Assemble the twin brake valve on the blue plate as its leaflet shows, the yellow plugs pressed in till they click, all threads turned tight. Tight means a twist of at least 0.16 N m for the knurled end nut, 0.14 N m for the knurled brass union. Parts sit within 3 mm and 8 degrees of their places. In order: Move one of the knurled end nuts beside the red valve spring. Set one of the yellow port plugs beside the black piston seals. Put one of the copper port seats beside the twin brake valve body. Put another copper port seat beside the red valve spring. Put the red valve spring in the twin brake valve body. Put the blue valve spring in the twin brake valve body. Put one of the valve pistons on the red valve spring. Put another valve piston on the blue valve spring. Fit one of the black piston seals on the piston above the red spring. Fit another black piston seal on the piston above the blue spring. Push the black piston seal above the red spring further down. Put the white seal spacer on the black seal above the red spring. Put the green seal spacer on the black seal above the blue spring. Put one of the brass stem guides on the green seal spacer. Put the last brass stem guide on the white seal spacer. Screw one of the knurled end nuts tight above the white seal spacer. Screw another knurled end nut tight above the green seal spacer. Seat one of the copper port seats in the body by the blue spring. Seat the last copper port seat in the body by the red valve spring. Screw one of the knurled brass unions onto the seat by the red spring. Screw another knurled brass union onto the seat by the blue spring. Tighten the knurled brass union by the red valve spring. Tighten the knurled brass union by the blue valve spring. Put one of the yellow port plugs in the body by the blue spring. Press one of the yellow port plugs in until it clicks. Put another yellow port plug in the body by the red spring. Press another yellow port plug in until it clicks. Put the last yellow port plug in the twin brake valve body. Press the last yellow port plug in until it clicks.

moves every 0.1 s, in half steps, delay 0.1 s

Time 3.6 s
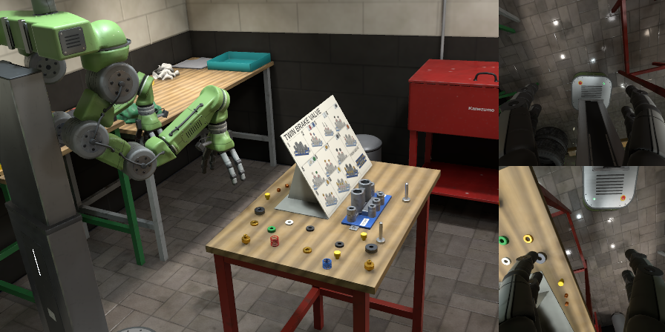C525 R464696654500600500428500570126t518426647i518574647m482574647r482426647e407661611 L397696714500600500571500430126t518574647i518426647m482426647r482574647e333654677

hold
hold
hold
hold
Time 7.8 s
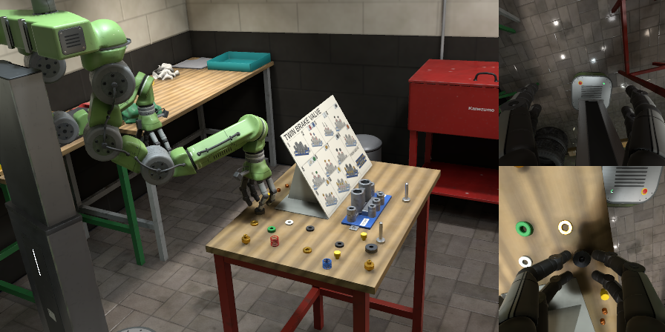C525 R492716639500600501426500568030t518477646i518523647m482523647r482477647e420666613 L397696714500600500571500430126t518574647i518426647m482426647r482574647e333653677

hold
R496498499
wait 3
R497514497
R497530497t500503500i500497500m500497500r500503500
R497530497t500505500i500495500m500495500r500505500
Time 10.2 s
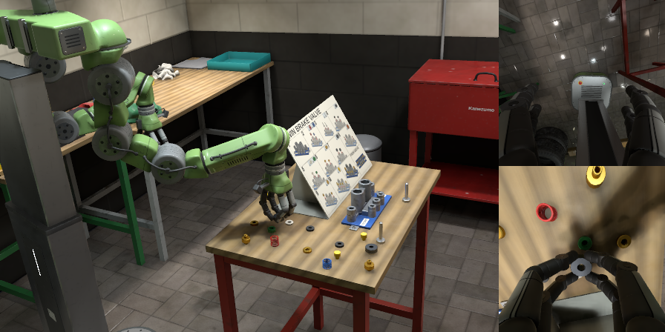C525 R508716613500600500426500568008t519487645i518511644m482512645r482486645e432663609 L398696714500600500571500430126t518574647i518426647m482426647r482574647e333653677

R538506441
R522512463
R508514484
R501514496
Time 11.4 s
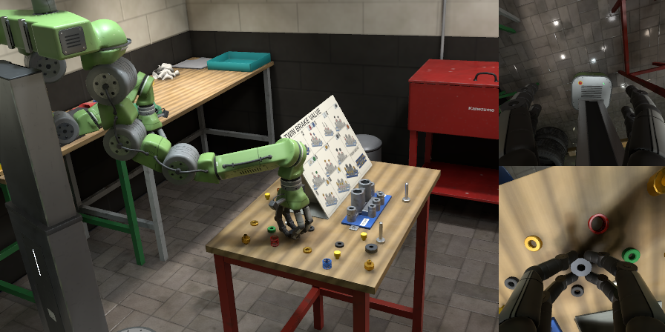C525 R518722600500600500426500568008t519487645i518511644m482512645r482486645e440663605 L398696714500600500571500430126t518574647i518426647m482426647r482574647e333653677

Rt499490502i500512503m500511502r500491502
R498498499i500510502r500492501
Rt500498501i500504501m500504501r500497501
Rm500501500r500499500
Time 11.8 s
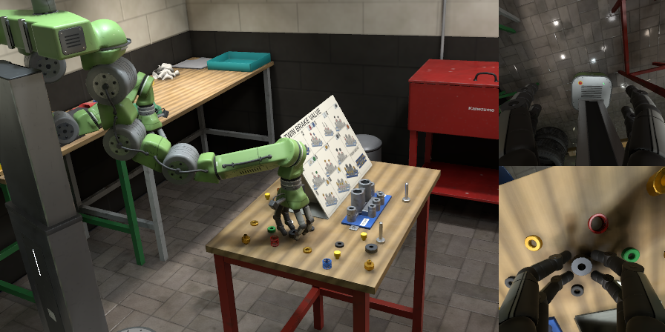C525 R518722600500600500426500568030t518477647i518523647m482523647r482477647e440663605 L398696714500600500571500430126t518574647i518426647m482426647r482574647e333653677

Ri500499500
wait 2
R497468501t500502499i500497499m500498499r500503499
R495436502t500507498i500491498m500492498r500509498
R487414512t500501500i500498500m500499500r500501500
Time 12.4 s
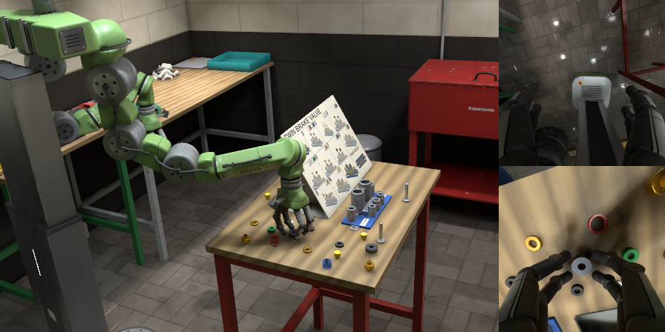C525 R518720600500600500426500568030t519477647i518523647m482523646r482477647e440662605 L398696714500600500571500430126t518574647i518426647m482426647r482574647e333653677

R475410527t500505499i500493498m500494498r500506498
R453438553t500499501i500502501m500501501r500498501
R434476578i500503501
R425506590
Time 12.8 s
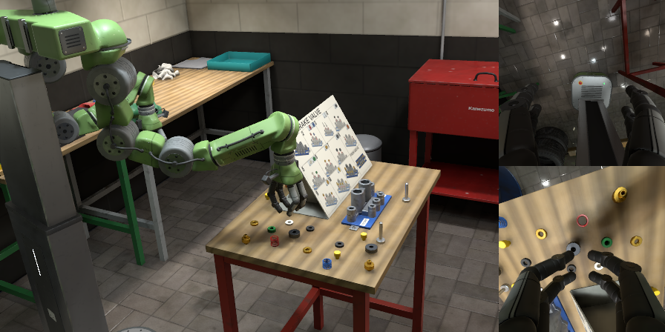C525 R513704606501600500426501568019t519482646i518517645m482518645r482482645e437658607 L398696714500600500571500430126t518574647i518426647m482426647r482574647e333653677

R424520594
R428526595
R435526598
R454526600e479508518 Le500502500
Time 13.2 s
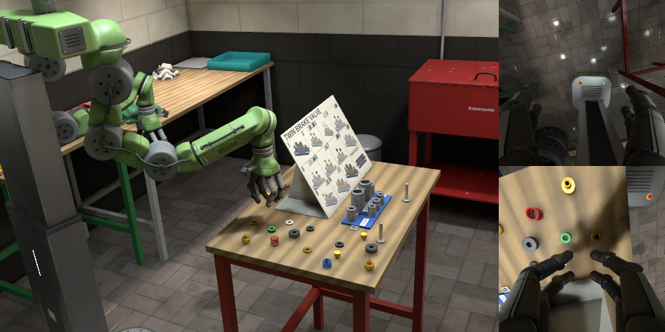C525 R497706626501600499426501568025t519480647i518520647m482520646r482480647e424663611 L397696714500600500571500430126t518574647i518426647m482426647r482574647e333653677

R472524596501498503500
R491516580
R504512561
R513512558
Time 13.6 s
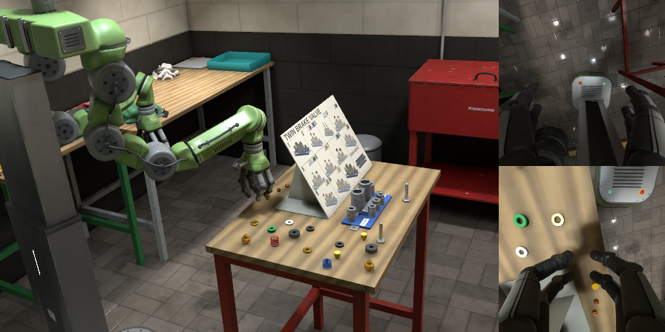C525 R491711646500600499426501567025t519480647i518521647m482520646r482480647e422664616 L397696714500600500571500430126t518574647i518426647m482426647r482574647e333654677

R517514561
R514514550
R509512533503500499500
R503506516
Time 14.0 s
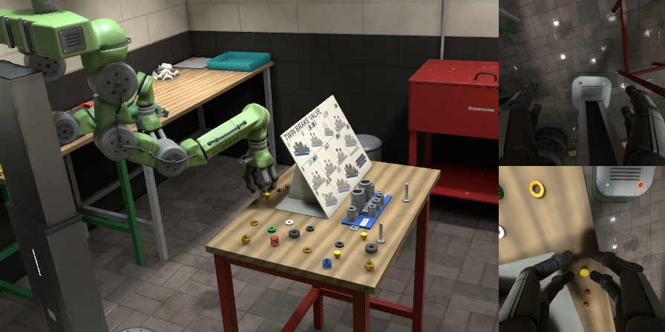C525 R495715658499600499426500567025t519480647i518521647m482520646r482480647e429664622 L398696714500600500571500430126t518574647i518426647m482426647r482574647e333654677

R499500504
hold
hold
hold
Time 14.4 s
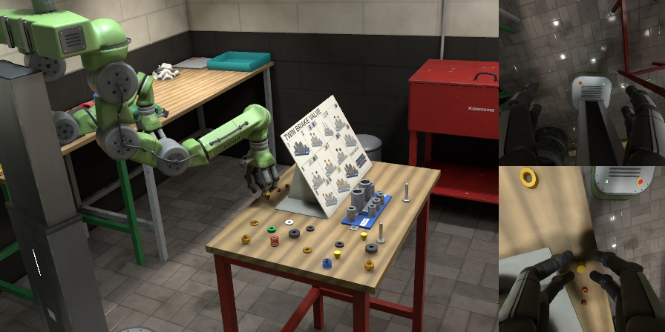C525 R495716660500600500426500567025t519480647i518521647m482520646r482480647e429664622 L397696714500600500571500430126t518574647i518426647m482426647r482574647e333654677

hold
R499516497
R499530496t500503500i500497500m500498500r500503500
R499530497t500505500i500495500m500495500r500505500
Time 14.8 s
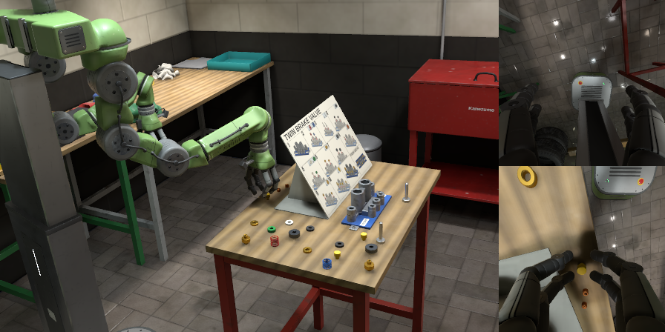C525 R495718660500600500426500567025t519480647i518520647m482520646r482480647e429665622 L397696714500600500571500430126t518574647i518426647m482426647r482574647e333654677

R499522497t500505500i500495500r500505500
Rt500505500i500494500m500495500r500505500
R498502499t500501500i500499500m500499500r500501500
Rt500503499i500495498m500495498r500506498
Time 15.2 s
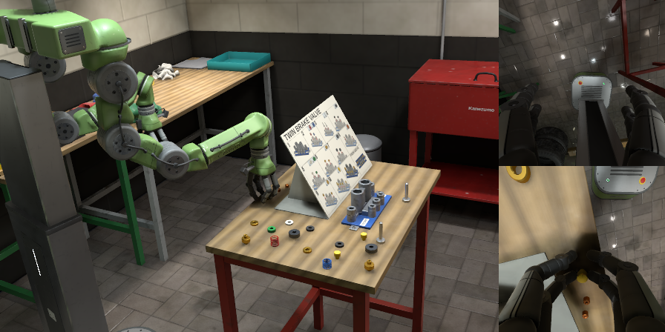C525 R496722660500600500426500567012t519486647i518514647m482516647r482485647e429667622 L397696714500600500571500430126t518574647i518426647m482426647r482574647e333654677

Rt500506497i500491496m500490496r500511496
R497498497t500508497i500489495m500487495r500513495
R490488480500506500500t500505497
R482478460500514500500t500502499r500512495
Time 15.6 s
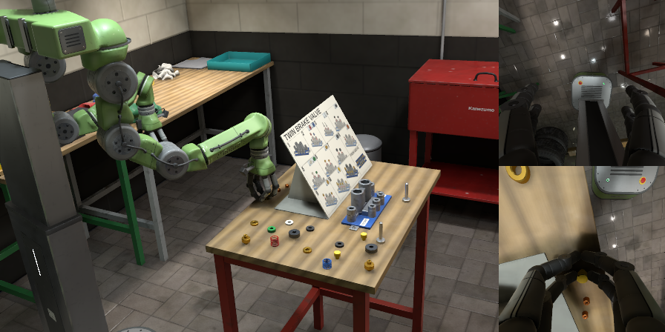C525 R495722659500600500426500567000t519492644i518506643m482515646r482486646e429667622 L397696714500600500571500430126t518574647i518426647m482426647r482574647e333654677

R476478443500518500500t500499500i500501500m500492497r500508496
R474484436500522500500t500496502i500506503m500497499r500503499
R478492443500520500500r500503499
R485496448498518499500t500501500i500499500m500492497r500508497
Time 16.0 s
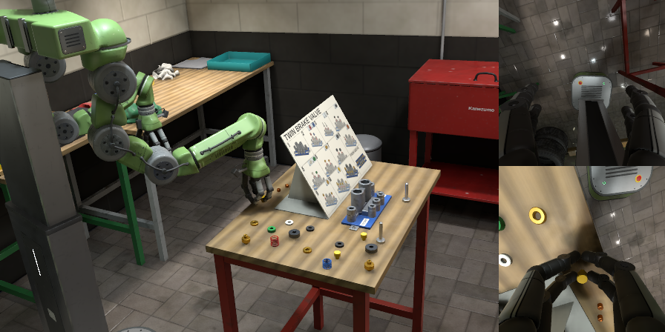C525 R491718647500600501437500577003t519490645i518509644m482515646r482485646e422668616 L397696714500600500571500430126t518574647i518426647m482426647r482574647e333654677

R490494433497526501500t500505498i500493497m500488495r500513495
R497492412499536502500
R518490400500544500500
R543488403500548500500t500499500i500501500m500492497r500508497
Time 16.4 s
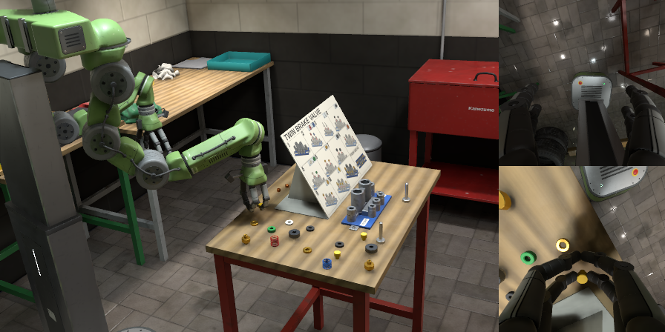C525 R490717631500600501455500589000t519492644i518506643m482515646r482486646e417669611 L398696714500600500571500430126t518574647i518426647m482426647r482574647e333654677

R566488415498550499500t500496501i500505502m500497499r500503499
R579488426497548501500
R585488433498548499500t500501500i500499500m500492498r500508497
R589488434498548499500t500505498i500493497m500488495r500513495
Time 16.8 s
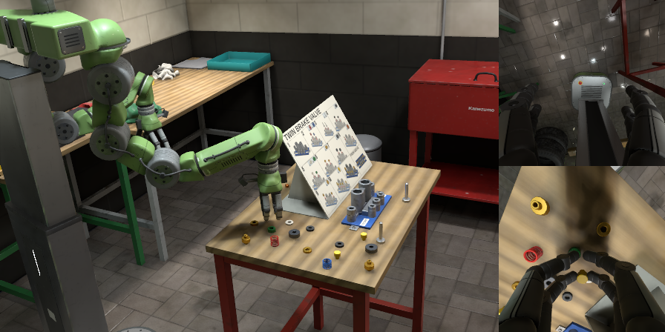C525 R504715613499600500490500599005t519489645i518510645m482515646r482485646e427667609 L397696714500600500571500430126t518574647i518426647m482426647r482574647e333654677

R589488434498546499500
R586492437499544497500t500502499i500496498r500512495
R573506443499540497500t500499500i500501500m500493497r500508497
R558520455499532497500t500496502i500506502m500497500r500503499
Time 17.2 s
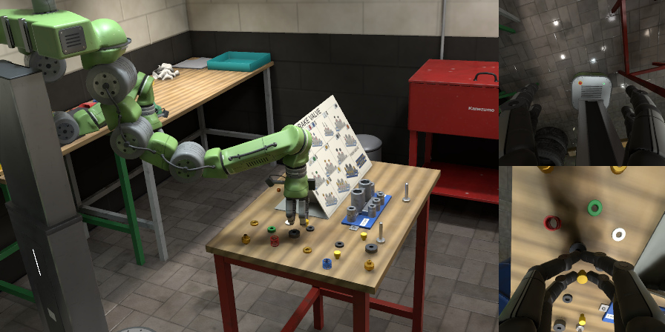C525 R523714599499600500524500597000t519492644i518506643m482514646r482486646e445662605 L398696714500600500571500430126t518574647i518426647m482426647r482574647e333654677

R534526476499520497500i500505502
R513526494t500501500i500499500m500492497r500508497
R501520503t500505498i500493497m500487495r500512495
R497514501
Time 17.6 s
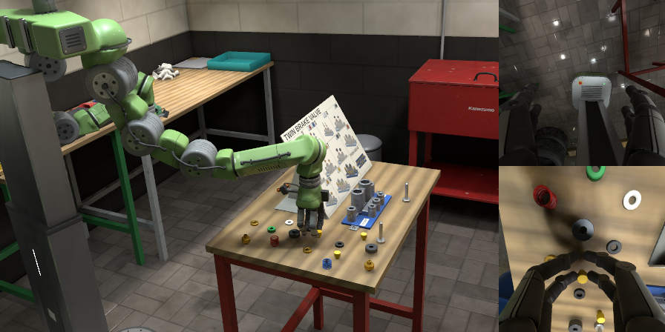C525 R530719594499600500536501593002t519490645i518508644m482515646r482486646e453660602 L398696714500600500571500430126t518574647i518426647m482426647r482574647e333654677

R497510501
R496508501t500499500i500501500m500493497r500508497
R497504501t500496501i500506502m500497499r500503499
R498502499
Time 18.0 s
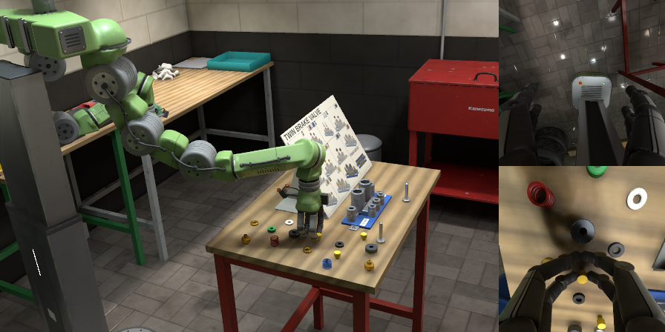C525 R530722595500600500536500593000t519491644i518506643m482515646r482486646e453660602 L398696714500600500571500430126t518574647i518426647m482426647r482574647e333654677

Rt500495501i500506502m500499499r500501499
Rt500493501i500508502m500502500r500497500
Rt500492502i500509502m500505501r500495501
Rt500494501m500505501r500495501
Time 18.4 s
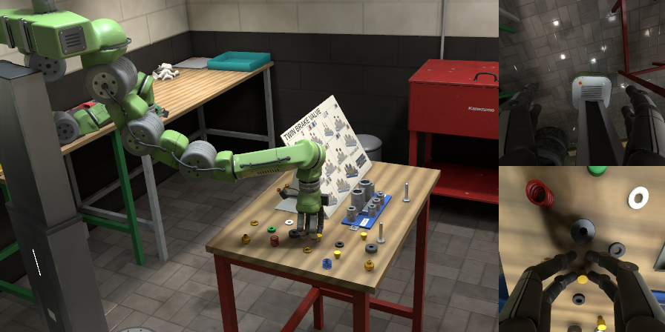C525 R530722595500600500536500593015t519484646i518515646m482516646r482484646e453661602 L398696714500600500571500430126t518574647i518426647m482426647r482574647e333654677

hold
Ri500502500
hold
hold
R497480501
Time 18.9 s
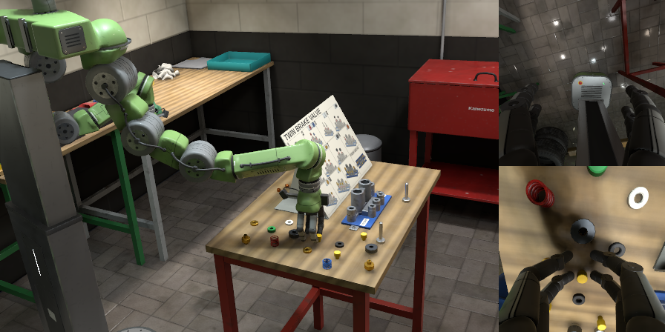C525 R530722595500600500536500593025t519480646i518520647m482521647r482480647e453661602 L398696714500600500571500430126t518574647i518426647m482426647r482574647e333654677

R497460501
R497438501
R496424499
R498418499
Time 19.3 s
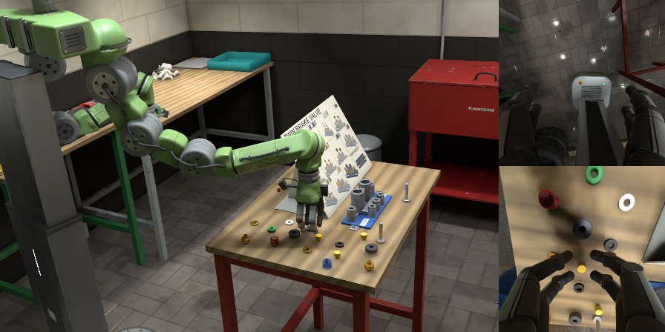C525 R530713595500600500535500593025t519480646i518520647m482521647r482480647e453659602 L398696714500600500571500430126t518574647i518426647m482426647r482574647e333654677

R497422501
R497434501
R498448499
R498464499
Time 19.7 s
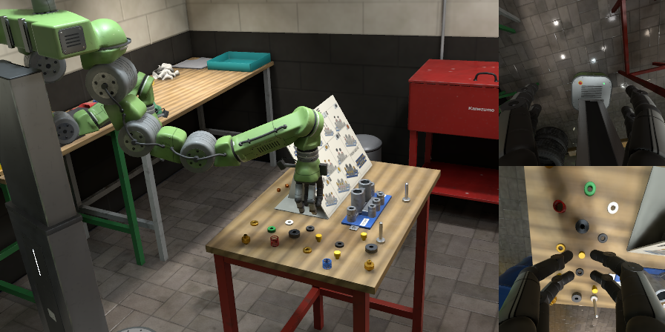C525 R530698595500600500535500594025t519480646i518520647m482521647r482480647e455653602 L398696714500600500571500430126t518574647i518426647m482426647r482574647e333654677

R496478499
R496490501
hold
hold
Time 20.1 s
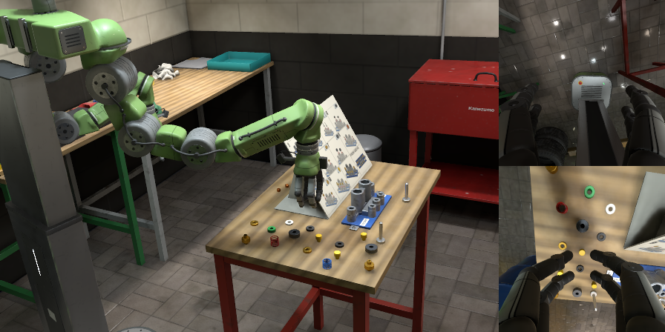C525 R530694595500600500536500593025t519480646i518520647m482521647r482480647e455651602 L398696714500600500571500430126t518574647i518426647m482426647r482574647e333654677

R498498499
hold
Rt500492502i500508502m500507502r500492502
Rt500476505i500525505m500525505r500475505
Rt500459503i500542502m500542502r500458502
Rt500460498i500543497m500543497r500457497
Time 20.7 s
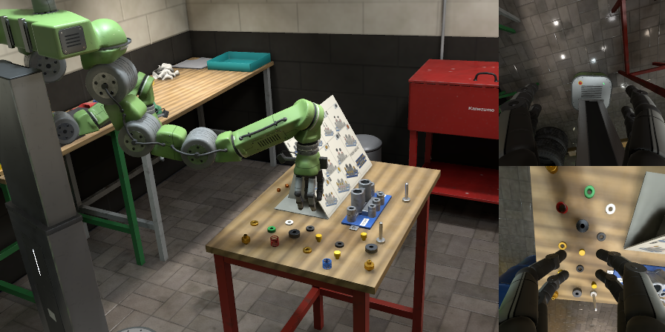C525 R530694595500600500535500593058t519463651i518537651m482537651r482464651e456651602 L398696714500600500571500430126t518574647i518426647m482426647r482574647e333654677

Rt500470495i500530495m500530495r500470495
hold
Rm500505498
hold
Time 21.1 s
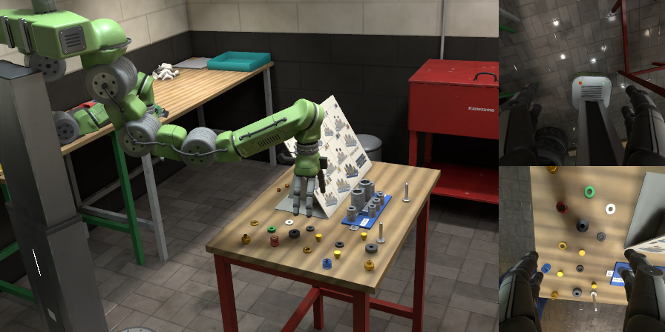C525 R530694595500600500535500593126t519425647i518573647m482573647r482427647e456651602 L398696714500600500571500430126t518574647i518426647m482426647r482574647e333654677

R495498502t500505500i500497500m500498500r500502500
R480502514t500511500i500492500m500492500r500508500
R465508526501496498500t500512500i500488500m500488500r500511500
R456512535t500510500i500489500m500489500r500511500
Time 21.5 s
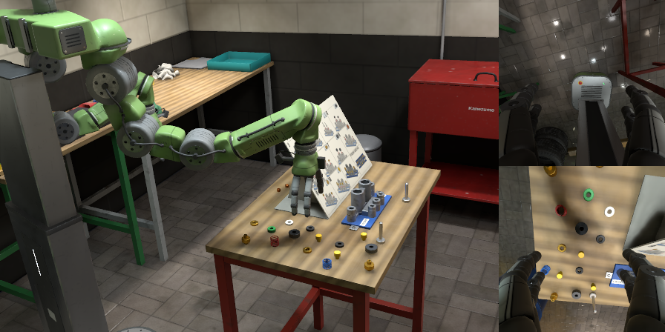C525 R528695597500600500535500594118t519433647i518568647m482568647r482432647e454651602 L398696714500600500571500430126t518574647i518426647m482426647r482574647e333654677

R453512536502496501500t500507499i500489499m500490499r500510499
R452514538501494503500t500505500i500489500m500490500r500510500
R454514539500494500500t500505500i500489500m500489500r500511500
R455514537500496500500t500506500i500488498m500488500r500512500
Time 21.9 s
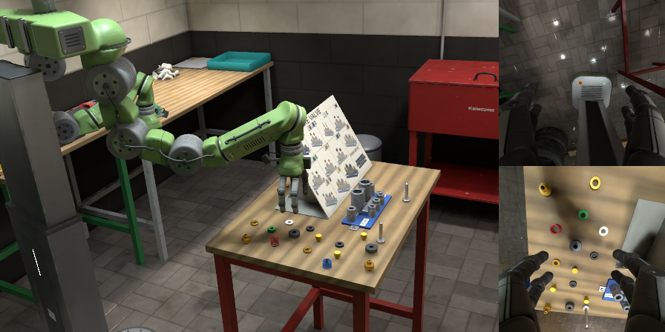C525 R518698605500600500531500595094t519443647i518553647m482554647r482446647e445657606 L397696714500600500571500430126t518574647i518426647m482426647r482574647e333654677

R453514536500496500500t500508500i500488495m500489496r500511497
R452514538500494500500t500508500i500487489m500489491r500511491
R452514538t500508499i500487486m500487485r500513485
R452512538501496503500t500508495i500489489m500489488r500511487
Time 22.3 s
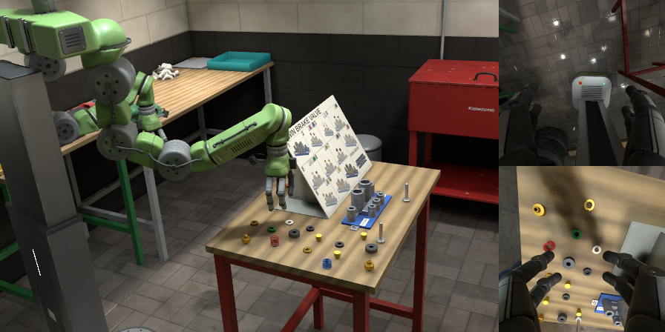C525 R509701613501600500528500596068t519452647i518536639m482538640r482462641e436661608 L398696714500600500571500430126t518574647i518426647m482426647r482574647e333654677

R454514539501494503500t500509492i500490495m500490493r500510493
R455514537500494500500t500510489i500491499m500490498r500510498
R453516536500494500500t500512489i500489500m500489500r500511500
R452514538t500510493i500495500m500494500r500507500
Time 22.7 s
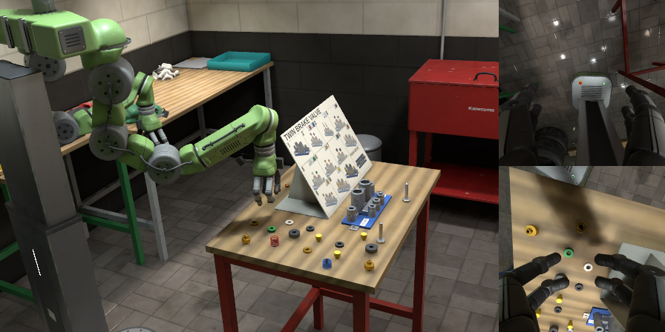C525 R499704621501600500524500597042t519465636i518523631m482524631r482475631e427664610 L398696714500600500571500430126t518574647i518426647m482426647r482574647e333654677

R452514538502496501500t500508496i500495500m500494500r500506500
R455514537502494501500t500507499r500504500
R457514538500494500500t500506499
R459516543500494500500t500505500
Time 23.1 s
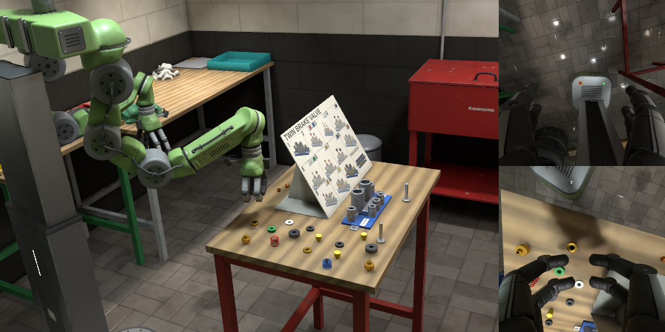C525 R490707630501600500520500598025t519477631i518517631m482517631r482483631e419668611 L397696714500600500571500430126t518574647i518426647m482426647r482574647e333654677

R464516547t500505500
R474516550502496501500t500502500
R483516553502494501500t500502499i500496498m500496498r500504498
R495514556500494500500t500502500i500499500m500499500r500500499
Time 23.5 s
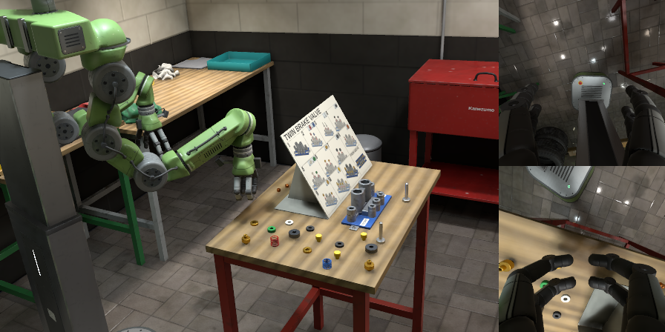C525 R483711640501600500517500599019t519482631i518517631m482517631r482483631e415670612 L397696714500600500571500430126t518574647i518426647m482426647r482574647e333654677

R505514557500494500500
R515514554502494501500
R522512550502496501500i500501500m500501500
R529510549500496500500
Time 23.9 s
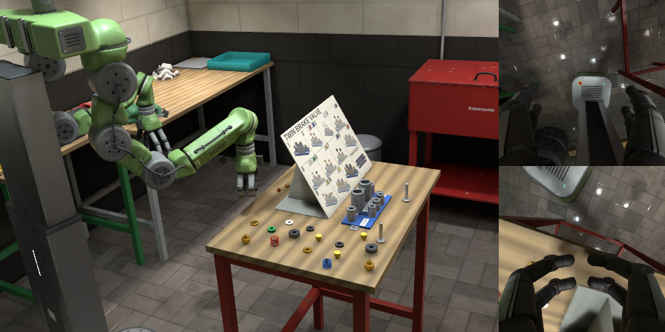C525 R485715653500600500513500599016t519483631i518515631m482516631r482484630e419672616 L397696714500600500571500430126t518574647i518426647m482426647r482574647e333654677

R532508547501496498500
R535508546503496499500
R535508546
R535506544501498498500
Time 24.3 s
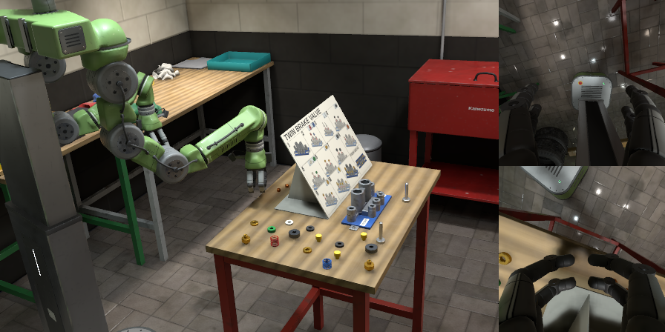C525 R493717663500600500510500599017t519484631i518516631m482516631r482483630e428670623 L397696714500600500571500430126t518574647i518426647m482426647r482574647e333654677

R535508546501496498500
R533510546
R531510543501496498500
R527510533
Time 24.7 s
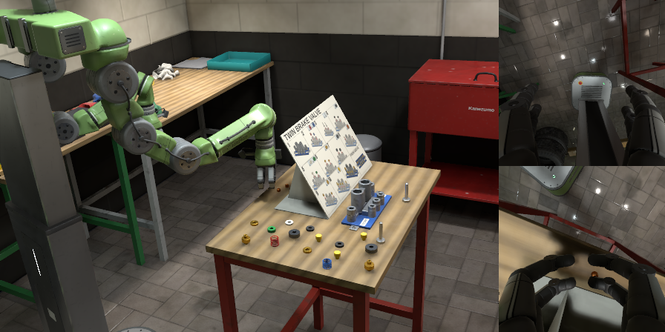C525 R501720673500600499508501600017t519484631i518516631m482516631r482483630e436667630 L397696714500600500571500430126t518574647i518426647m482426647r482574647e333654677

R515510522503498499500
R505506510
hold
hold
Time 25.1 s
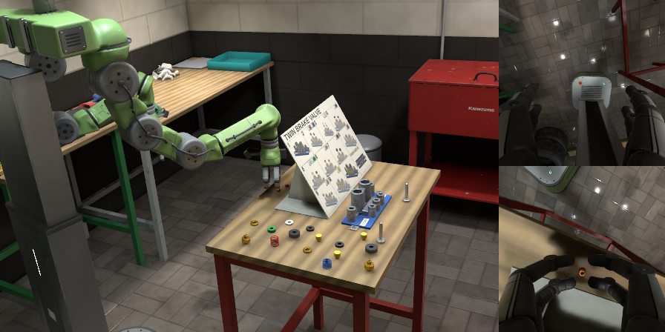C525 R504722678500600500507500600017t519484631i518516631m482516631r482483630e441665634 L398696714500600500571500430126t518574647i518426647m482426647r482574647e333654677

R498498499500500500500
hold
hold
hold
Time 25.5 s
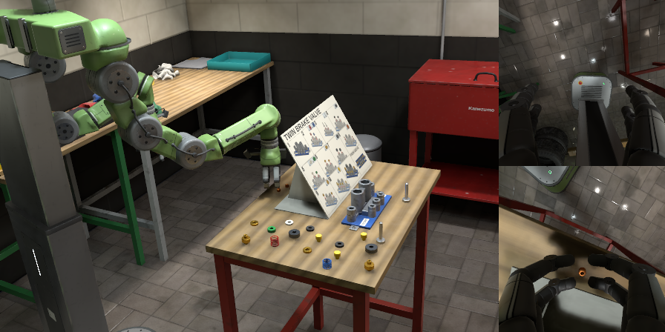C525 R504722678500600500507500600017t519484631i518516631m482516631r482483630e441665634 L397696714500600500571500430126t518574647i518426647m482426647r482574647e333654677

R499498497
hold
hold
R500510500
R502522501t500503500i500497500m500497500r500502501
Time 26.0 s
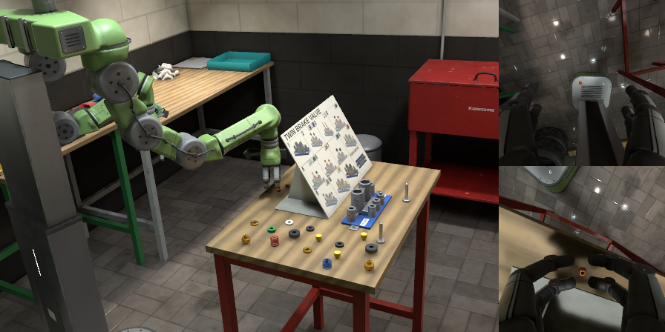C525 R504722677500600500507500600017t519484631i518516631m482516631r482483630e441665633 L397696714500600500571500430126t518574647i518426647m482426647r482574647e333654677

R500524500t500505500i500495500m500495500r500504501
R498516499t500505500i500495500m500495500r500505500
Rt500504500i500495500m500495500r500506500
Rt500503500i500495500m500495500r500505500
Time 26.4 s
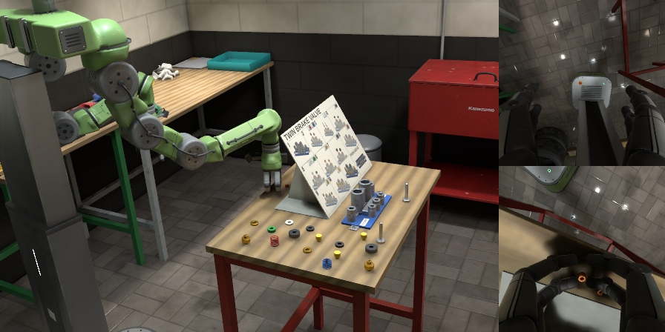C525 R505726678500600500507500600008t519488631i518512631m482512631r482487631e441665634 L398696714500600500571500430126t518574647i518426647m482426647r482574647e333654677

Rt500503500i500495500m500499500r500500499
R498500499t500504500i500495500r500500499
Rt500504500m500500499
Rt500500499i500499499m500498499r500502499
